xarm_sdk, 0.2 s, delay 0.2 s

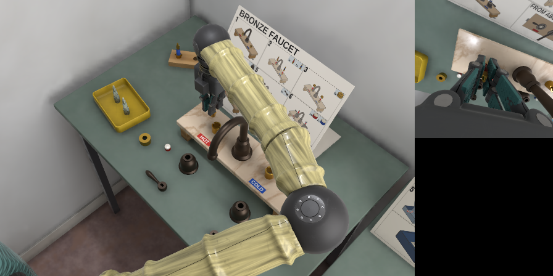R 729 -338 163, 2 0 -100, -45 -89 -1, 8. Camera -13 -563 1129, 54 18 -82, 29 -96 -1
arm.set_servo_cartesian([728.9, -337.7, 163.2, -179.6, -0.8, -26.8])
arm.set_gripper_position(61)

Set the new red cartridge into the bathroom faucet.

arm.set_servo_cartesian([707.3, -355.7, 158.3, -180.0, -0.1, -29.7])
arm.set_gripper_position(0)
